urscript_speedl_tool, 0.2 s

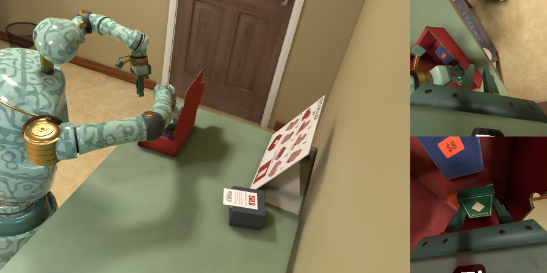R 12 1032 1473, 18 87 46, -94 1 35, 61. L -127 933 1507, 12 98 -17, -36 20 91, 21. Base. Camera 1830, 9 59 80, 99 -15 0

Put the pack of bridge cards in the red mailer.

speedl(in_tool([0.015, 0.001, 0.026, -0.01, 0.00, -0.02]), a=5) # right
rq_move(147) # right
speedl(in_tool([0.000, 0.000, 0.000, 0.00, 0.00, 0.00]), a=5) # left
rq_move(207) # left
set_base([0.000, 0.000, 0.00])
